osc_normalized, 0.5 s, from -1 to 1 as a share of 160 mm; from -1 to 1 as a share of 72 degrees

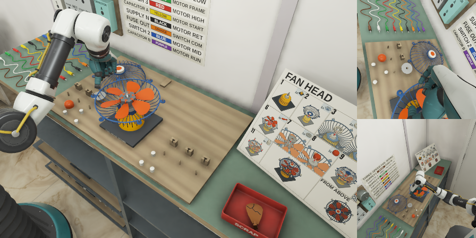R 474 -369 169, -28 -8 -96, 81 51 -28, 33, tips 16 13 110, 15 80 111, 6 43 74, -10 41 67, -21 39 60. Base. Camera -34 -890 731, 62 29 -72, 44 -90 1

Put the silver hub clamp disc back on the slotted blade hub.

[0.238, 0.317, -0.307, 0.003, -0.138, -0.233, 0.30, 0.000, 0.000, 0.000, 0.000, 0.000, 0.000, 0.000, 0.000, 0.000, 0.000, 0.000, 0.000, 0.000, 0.000, 0.000, 0.000, 0.000, 0.000]
